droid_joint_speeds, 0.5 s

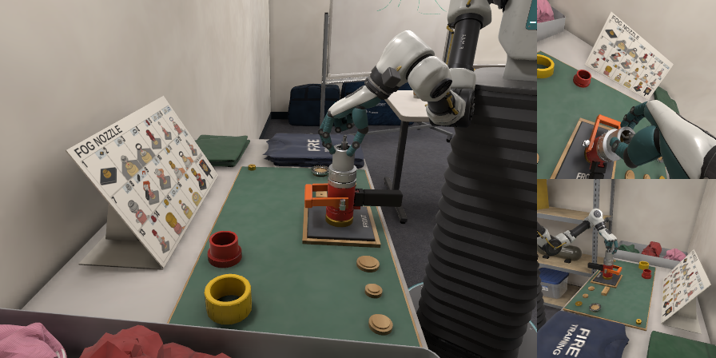R joints 28 -6 91 -42 -103 60, 503 -296 215, 0 0 -100, 28 -96 0, 27, tips 30 30 122, 24 69 125, 6 75 125, -10 43 56, -22 42 51. Torso joints 447. Base. Camera 1200 31 490, -72 -55 -42, -60 80 -2

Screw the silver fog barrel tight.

[0.00, 0.00, -0.01, 0.00, 0.00, 0.00, 0.57, 0.003, -0.065, 0.017, 0.006, 0.045, 0.008, 0.001, 0.056, 0.014, 0.000, -0.001, 0.002, 0.000, 0.000, 0.000, 0.000, 0.000, 0.000, 0.000]
